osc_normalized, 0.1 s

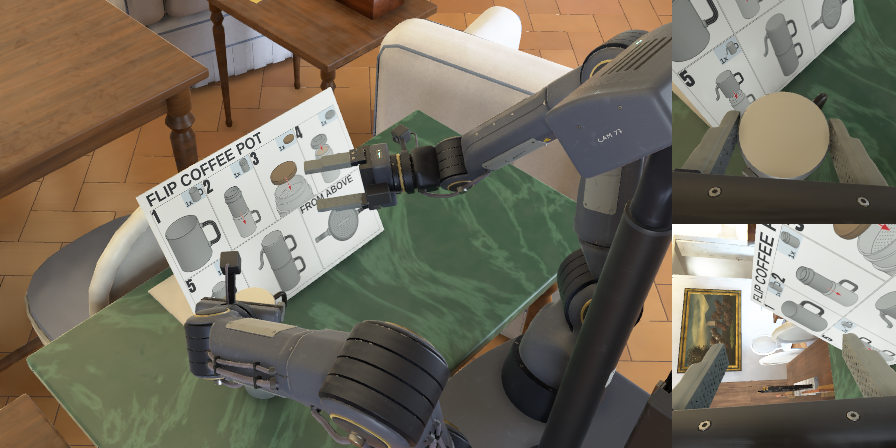R 483 -27 251, 66 73 -19, 0 -25 -97, 93. L 399 184 202, 48 -60 -64, -79 -62 0, 69. Camera -210 614 1121, 50 -49 -71, -70 -72 1

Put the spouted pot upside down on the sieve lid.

[0.000, 0.000, 0.000, 0.000, 0.000, 0.000, -0.68, 0.001, -0.007, -0.044, 0.000, 0.000, 0.000, -0.08]
